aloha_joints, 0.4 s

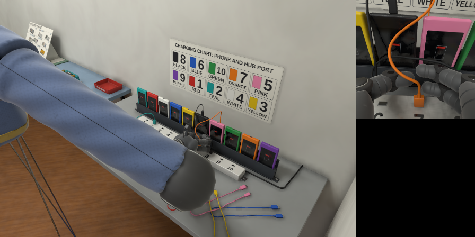R joints 45 57 -100 105 44 -36 151, 798 -320 920, 94 9 -33, 10 -100 0, 6, tips 0 -13 159, 15 10 160, -15 21 160. Torso joints 912. Base. Camera 39 -950 1661, 58 61 -54, 73 -69 1
[0.794, 0.995, -1.748, 1.837, 0.770, -0.627, 2.642, 0.04, 0.000, -0.013, 0.159, 0.015, 0.010, 0.160, -0.015, 0.021, 0.160, 0.912, 0.000, 0.000, 0.000]

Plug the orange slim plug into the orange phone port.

[0.796, 0.998, -1.746, 1.841, 0.766, -0.626, 2.642, 0.00, 0.000, -0.007, 0.159, 0.015, 0.003, 0.160, -0.015, 0.023, 0.160, 0.912, 0.000, 0.000, 0.000]
